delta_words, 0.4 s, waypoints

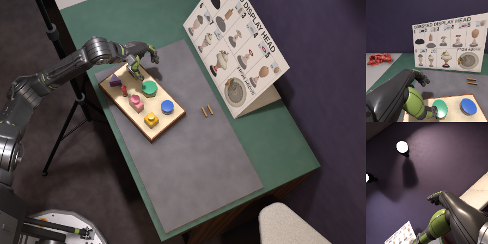R -113 1075 -39, 31 3 95, 92 -28 -28, 96, tips 15 -12 123, 21 106 124, 4 106 125, -13 107 122, -28 104 102. L -70 1331 705, 35 91 -23, -53 -1 -85, 60, tips 15 -9 124, 24 -84 126, 6 -84 125, -10 -40 66, -22 -39 60. Base. Camera 1486, 3 93 36, 100 -3 0

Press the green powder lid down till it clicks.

done
